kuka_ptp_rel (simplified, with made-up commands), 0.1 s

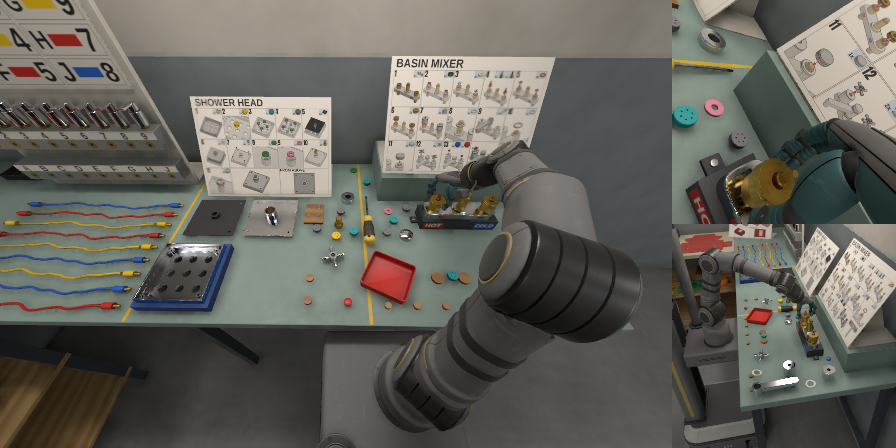R joints 40 7 12 101 32 51 -65, 475 -133 889, -1 -1 -100, 94 35 -2, 44, tips 13 11 105, 20 68 106, 5 68 105. Torso joints 363. Base. Head 0 50. Camera 16 158 1331, 64 0 -77, 0 -100 0

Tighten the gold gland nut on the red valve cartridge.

PTP_REL {A1 1.99, A2 5.09, A3 3.64, A4 -6.34, A5 -2.63, A6 7.19, A7 -6.73}
GRIP(43.9)
